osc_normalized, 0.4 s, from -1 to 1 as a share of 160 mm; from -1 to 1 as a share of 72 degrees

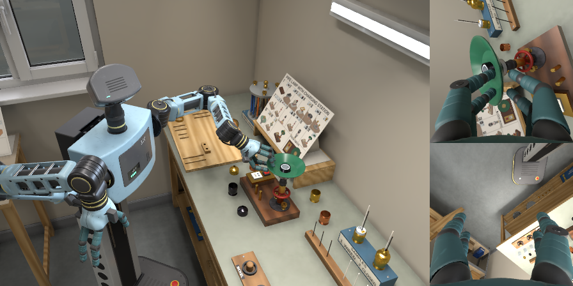R 271 -389 423, 0 0 -100, 0 100 0, 112, tips 19 -66 131, 19 66 131, -19 66 131, -19 -66 131. L 544 271 251, 77 15 -62, -61 -10 -79, 19, tips 19 18 130, 19 -17 131, -19 -17 131, -19 17 130. Base. Camera 754 -841 1175, -30 75 -59, 93 37 0

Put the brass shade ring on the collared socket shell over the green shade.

[0.000, 0.000, 0.000, 0.000, 0.000, 0.000, -1.00, 0.000, 0.000, 0.000, 0.000, 0.000, 0.000, 0.000, 0.000, 0.000, 0.000, 0.000, 0.000, -0.057, -0.014, 0.052, 0.000, 0.000, 0.000, 0.66, 0.000, 0.000, 0.000, 0.000, 0.000, 0.000, 0.000, 0.000, 0.000, 0.000, 0.000, 0.000, 0.000, 0.000, 0.000]
